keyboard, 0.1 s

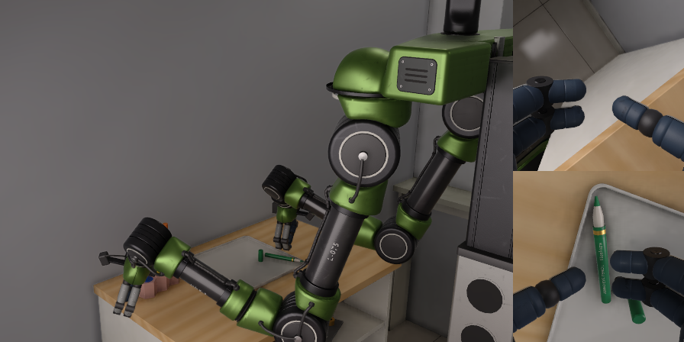R 95 731 1555, 1 100 2, -38 2 -92, 18, tips 0 -18 129, 12 17 131, -12 17 131. L -293 687 1143, -35 93 9, -4 -11 99, 19, tips 0 19 130, 12 -18 131, -12 -17 131. Base. Camera 781, 0 31 95, 100 -1 0

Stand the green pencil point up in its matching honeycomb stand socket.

R> f8 L> x1
